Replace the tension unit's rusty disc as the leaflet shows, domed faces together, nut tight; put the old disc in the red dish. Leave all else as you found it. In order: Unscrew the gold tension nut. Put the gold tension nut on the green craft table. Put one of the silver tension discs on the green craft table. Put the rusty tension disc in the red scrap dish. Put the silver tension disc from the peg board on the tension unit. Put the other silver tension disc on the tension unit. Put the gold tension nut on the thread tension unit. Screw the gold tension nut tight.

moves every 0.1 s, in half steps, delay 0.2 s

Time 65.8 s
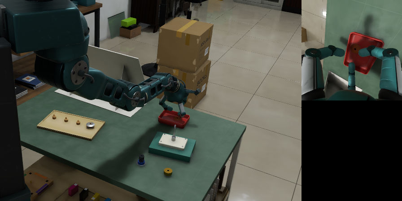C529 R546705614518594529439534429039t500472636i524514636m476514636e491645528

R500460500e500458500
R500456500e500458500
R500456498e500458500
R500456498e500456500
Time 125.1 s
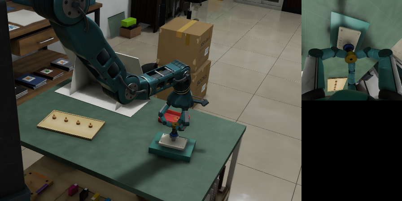C529 R538693555489598483447479417025t500477635i517510635m483510635e489628504

Rt500498499i502501499m498501499
Rt500495500i506503500m494503500
R500500500t500492501i510506501m492505501
Rt500495501i507504501
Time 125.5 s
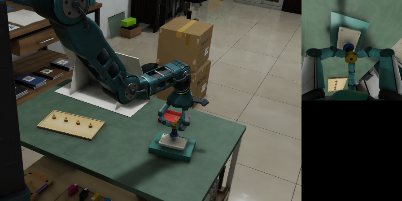C529 R538693555489598482447479418034t500473635i521512635m479512635e489627504

Rt500498501
R500496500
R498474498t500500501
R490448490
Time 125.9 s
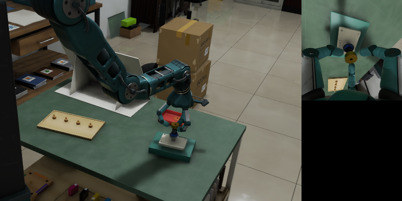C529 R538693555489598482447479418045t500469636i527515636m474515636e489627504

R473434471
R457432455
R457444455
R467458465
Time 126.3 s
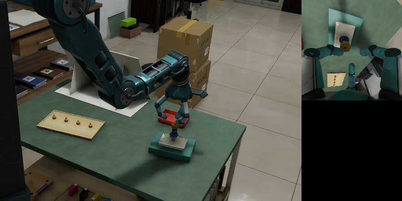C529 R532679549490598483447480418045t500469637i527515636m473515636e484632499

R482478482
hold
hold
hold
